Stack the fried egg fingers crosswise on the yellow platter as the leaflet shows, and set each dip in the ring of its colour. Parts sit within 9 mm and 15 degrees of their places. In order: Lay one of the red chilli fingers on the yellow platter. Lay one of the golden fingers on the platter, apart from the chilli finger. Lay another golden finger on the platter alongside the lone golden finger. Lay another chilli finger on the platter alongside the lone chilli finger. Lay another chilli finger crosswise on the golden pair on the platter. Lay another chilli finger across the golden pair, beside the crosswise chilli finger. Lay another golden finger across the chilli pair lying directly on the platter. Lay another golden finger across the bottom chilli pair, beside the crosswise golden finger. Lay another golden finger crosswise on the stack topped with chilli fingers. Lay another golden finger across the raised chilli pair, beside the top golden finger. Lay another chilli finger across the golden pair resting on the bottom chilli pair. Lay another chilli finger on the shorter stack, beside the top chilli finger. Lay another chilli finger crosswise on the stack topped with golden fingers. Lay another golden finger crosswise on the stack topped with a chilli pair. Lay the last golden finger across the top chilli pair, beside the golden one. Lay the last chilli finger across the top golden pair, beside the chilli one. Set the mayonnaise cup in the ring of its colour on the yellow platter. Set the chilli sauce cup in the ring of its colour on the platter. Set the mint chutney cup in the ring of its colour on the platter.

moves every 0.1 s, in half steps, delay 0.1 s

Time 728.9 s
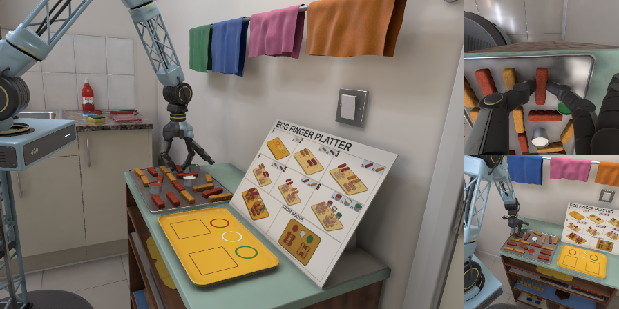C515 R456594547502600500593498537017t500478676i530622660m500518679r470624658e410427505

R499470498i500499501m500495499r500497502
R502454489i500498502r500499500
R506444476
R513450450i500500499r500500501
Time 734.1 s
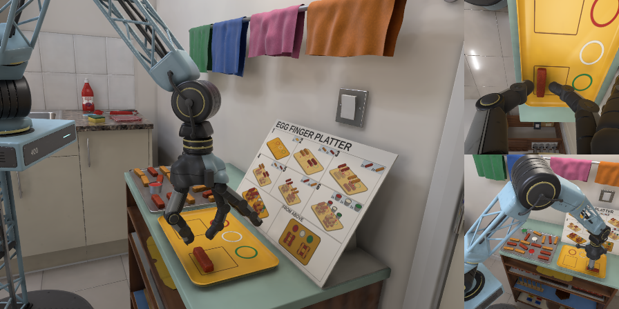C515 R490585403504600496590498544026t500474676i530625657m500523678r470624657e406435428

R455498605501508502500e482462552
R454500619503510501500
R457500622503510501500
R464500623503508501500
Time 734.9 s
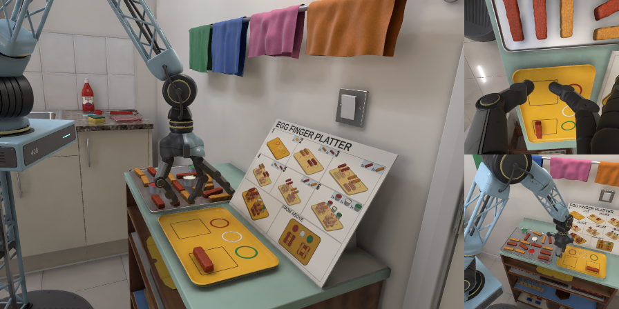C515 R474584451503600497595498532026t500474676i530625657m500523678r470624657e402422452

R496498628503508501500
R503500630503508501500
R509500629503508501500
R516500629503508501500
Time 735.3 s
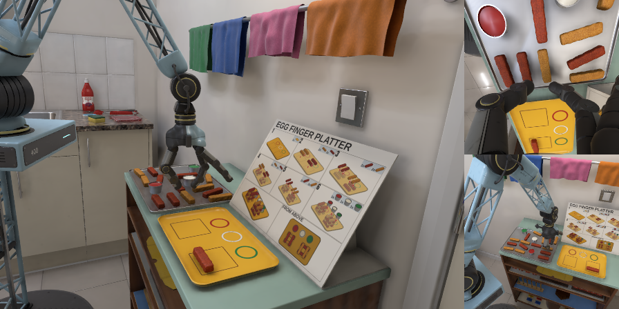C515 R473584478503600498596498526026t500474676i530625657m500523678r470624657e403421466

R521500627503508501500
R527500625503508501500
R532500621502508499500e530518549
R534502609504508499500e530522544
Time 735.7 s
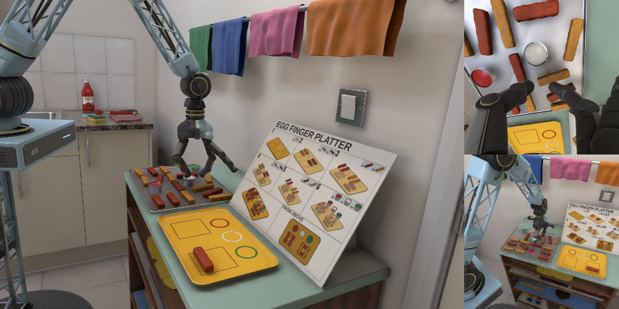C515 R478584503502600499598499521026t500474676i530625657m500523678r470624657e408423479

R532508595504506499500e531524542
R526512567502504499500
R516516541
R506512517
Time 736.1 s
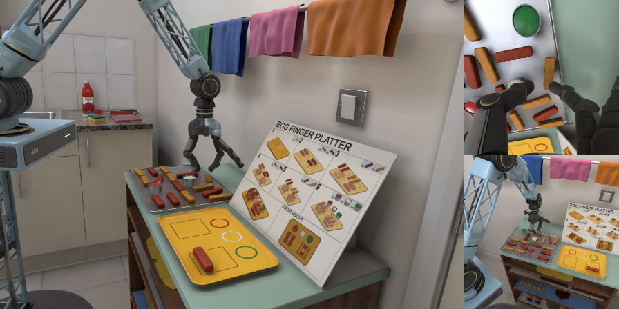C515 R483586521502600499599498517026t500474676i530625657m500523678r470624657e414427488

R502506506502500499500
hold
hold
hold
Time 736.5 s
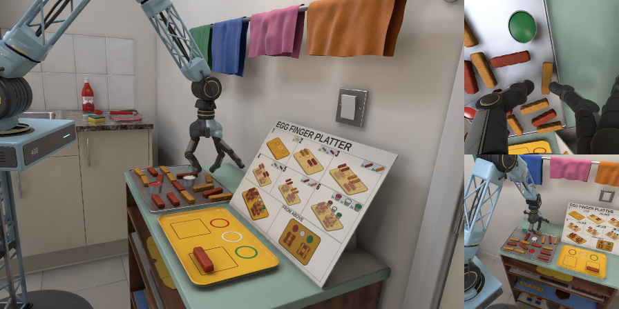C515 R484587522502600500599498517026t500474676i530625657m500523678r470624657e415429489

hold
R504506499
R508514499
R511526500
R511530502
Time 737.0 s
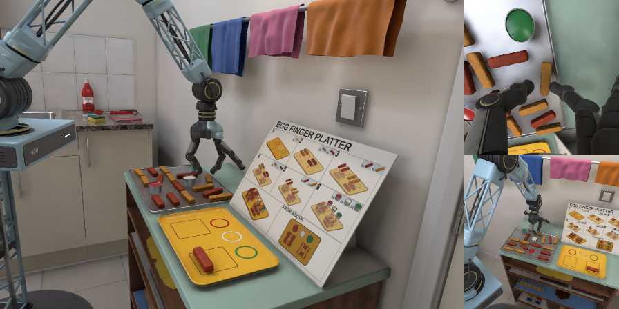C515 R484588522502600500599498517026t500474676i530625657m500523678r470624657e417430489

R506526500
R502514499
R496504500
R491502499
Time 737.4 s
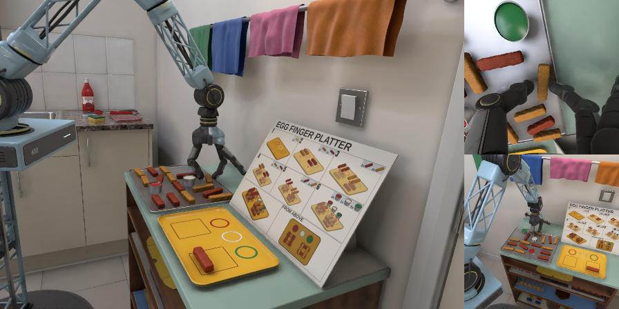C515 R486593522502600500599498516026t500474676i530625657m500523678r470624657e420433490

R487500499
R484500498
R487498499
R491500499
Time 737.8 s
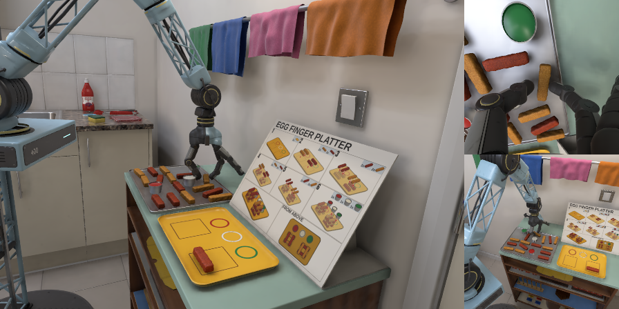C515 R483593522502600500599498517026t500474676i530625657m500523678r470624657e419432490

R500500500
R504500500
R507500502
hold
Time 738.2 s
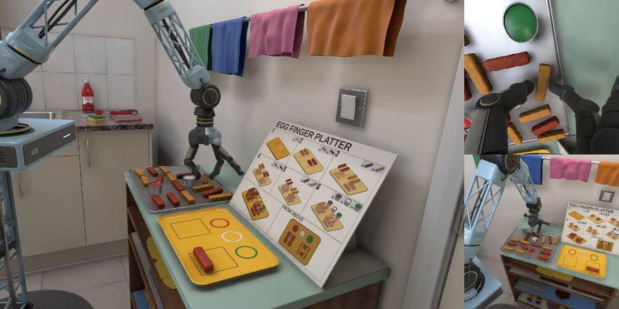C515 R483593522502600500599498517026t500474676i530625657m500523678r470624657e419432490

hold
hold
R500502500500504500500
R500504500500510500500
R500506500500514500500
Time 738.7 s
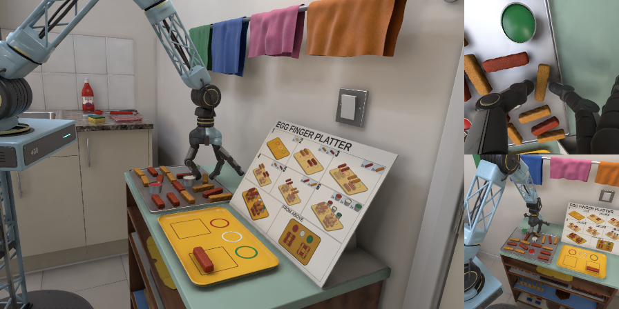C515 R484594522502600500599498515026t500474676i530625657m500523678r470624657e419432490

R500508500500512500500t500501500m500498500
R500506500500508500500t500505500m500495500
R500504500m500495500
Rt500505500m500495500
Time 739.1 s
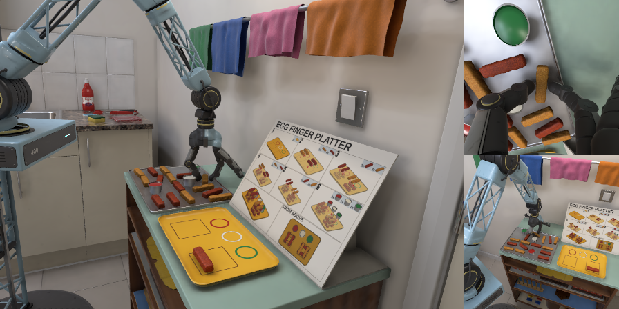C515 R484595522502600500600498508021t500476676i530625657m500521678r470624657e420433492

Rt500505500m500495500
Rt500505500m500494500
Rt500505500m500493499
Rt500502499m500495498
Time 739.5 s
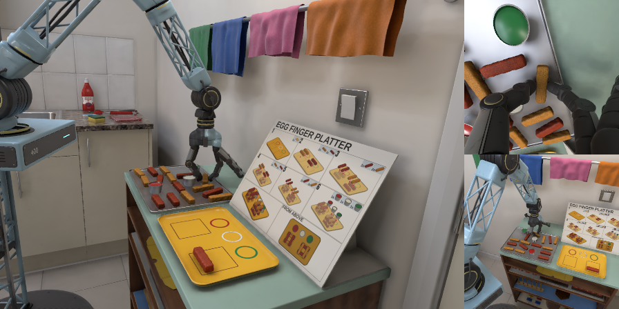C515 R484595522502600500600498508017t500479676i530625657m500519679r470624657e420433492

Rt500503499i500499501m500495498r500498502
Ri500498502m500495498r500497503
R498498501
R498492501
